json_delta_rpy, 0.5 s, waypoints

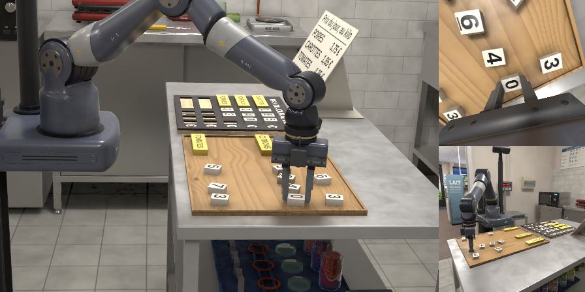R 562 -347 28, 1 0 -100, 97 -23 1, 35. Base. Camera 267 -1739 594, 9 95 -31, 100 -8 4

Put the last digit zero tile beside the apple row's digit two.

{"arm": {"position": {"x": -3.0, "y": 25.3, "z": 30.0}, "rotation": {"roll": -0.1, "pitch": -0.2, "yaw": 0.3}, "grip": 0.23}, "base": {"forward": 0.3, "left": -0.5, "turn_left": 0.1}}
